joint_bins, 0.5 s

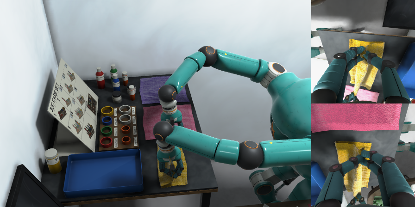R joints 139 48 -101 70 -59 86 51, 590 -94 73, -13 2 -99, -99 7 13, 0, tips 0 -7 142, 12 3 143, -12 -1 144. L joints 129 38 -86 47 -72 99 33, 636 105 65, -17 0 -99, 98 -7 -17, 0, tips 0 8 145, 12 -4 147, -12 -4 147. Torso joints 306. Base. Camera 828 978 1110, -12 -78 -61, -99 17 -3

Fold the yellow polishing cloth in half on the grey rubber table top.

121 128 127 137 128 123 133 0 128 128 128 128 128 128 128 128 128 122 126 128 125 132 134 125 1 128 128 128 128 128 128 128 128 128 128 128 128 128
